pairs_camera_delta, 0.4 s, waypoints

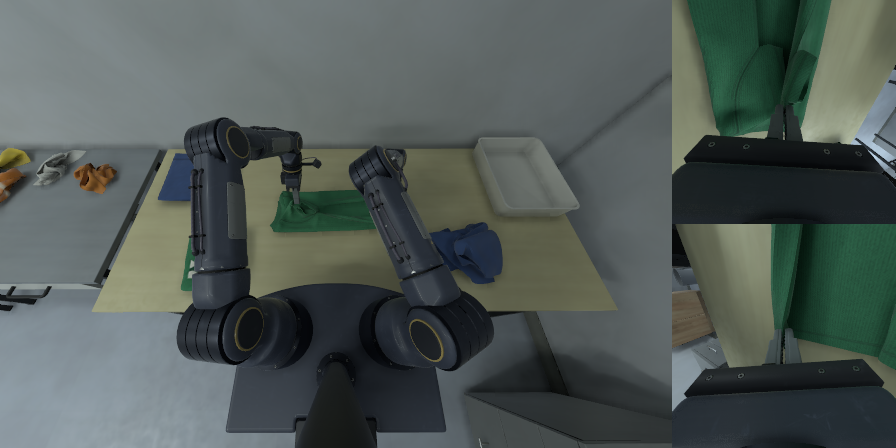R 202 -28 879, 0 88 47, -5 -47 88, 3. L -150 -93 864, 0 76 65, 5 65 -76, 2. Base. Head 0 62. Camera 813, 0 -47 -88

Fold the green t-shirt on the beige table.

R: position x=+0 y=-2 z=+17 rotation rx=-6.6 ry=-0.2 rz=+0.1 grip=-1 | L: position x=-2 y=-6 z=+50 rotation rx=-5.2 ry=+0.1 rz=+0.0 grip=+1 | base forward=+0 left=+0 turn_left=+0.0 | head pan=+0.1 tilt=+0.0
